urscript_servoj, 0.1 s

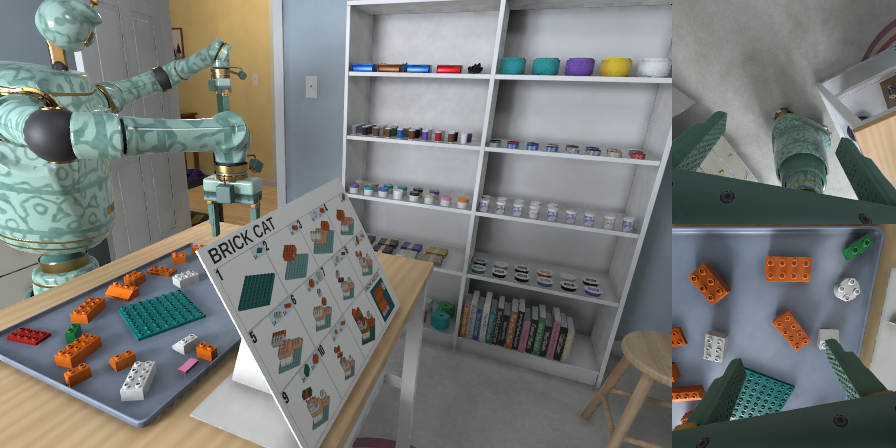R joints 99 62 -92 85 -124 107 -78, 529 -421 136, -1 -1 -100, 92 -40 0, 80. L joints 124 60 -91 95 158 -140 105, 479 352 323, -1 0 -100, 23 -97 -1, 110. Torso joints 281. Base. Camera 568 -1284 462, 20 92 -34, 98 -20 2
servoj([1.7360, 1.0833, -1.6085, 1.4791, -2.1638, 1.8603, -1.3558]) # right
rq_move(70) # right
servoj([2.1584, 1.0392, -1.5836, 1.6619, 2.7646, -2.4434, 1.8342]) # left
rq_move(0) # left
set_torso([0.281])
set_base([0.000, 0.000, 0.0000])

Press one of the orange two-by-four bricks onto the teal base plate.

servoj([1.6404, 0.9764, -1.5773, 1.4019, -2.1565, 1.7699, -1.1774]) # right
set_base([0.000, 0.000, 0.0006])
